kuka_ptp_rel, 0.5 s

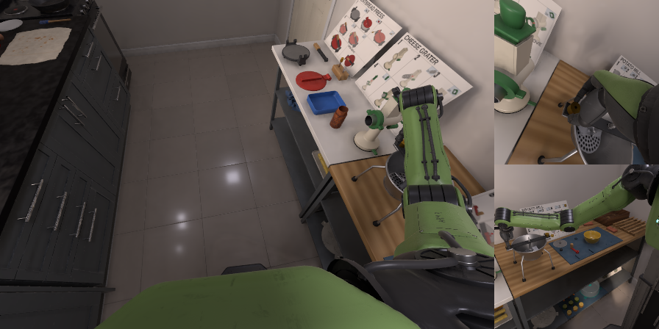R joints 30 42 67 -93 73, 497 -595 1074, 0 0 -100, -7 -100 0, 17, tips 15 24 125, 16 68 125, 7 45 69, -11 42 62. Torso joints 893. Base. Camera 118 -7 1633, 52 -5 -85, -10 -99 0

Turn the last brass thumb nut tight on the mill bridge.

GRIP(0.0)
SET_thumb({thumb_x -5.0, thumb_y 14.9, thumb_z -0.7})
SET_index({index_x 6.7, index_y -15.5, index_z -1.8})
